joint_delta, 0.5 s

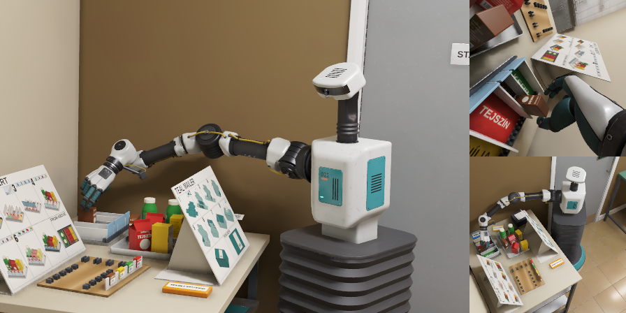R joints -42 103 43 5 48 52, 450 -742 970, 31 -41 -86, 80 60 0, 51, tips 15 14 124, 24 80 125, 6 80 125, -10 40 65, -22 40 58. Torso joints 286. Base. Camera 1615 1119 1470, -70 -70 -14, -71 70 5

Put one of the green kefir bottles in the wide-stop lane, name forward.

R550540479393686484501t500500500i500500500m500500500r500500501l501499502 B500500500
